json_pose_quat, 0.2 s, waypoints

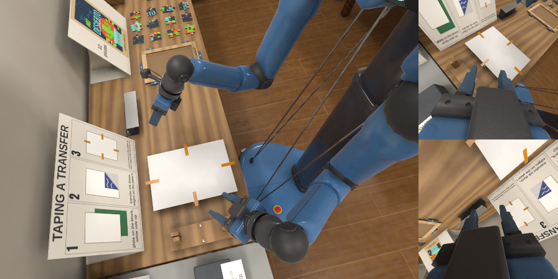R 561 -120 179, 50 2 -87, 40 88 25, 50. L 407 223 197, 51 -57 -64, -75 -67 0, 50. Base. Camera 427 371 883, -3 -46 -89, -98 18 -6
{"right": {"position": [0.561, -0.120, 0.179], "rotation": [0.247, 0.232, 0.938, 0.073], "gripper": 0.050}, "left": {"position": [0.407, 0.223, 0.197], "rotation": [0.172, 0.827, -0.371, 0.387], "gripper": 0.050}, "base": [0.000, 0.000, 0.000]}

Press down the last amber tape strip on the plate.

{"done": true}
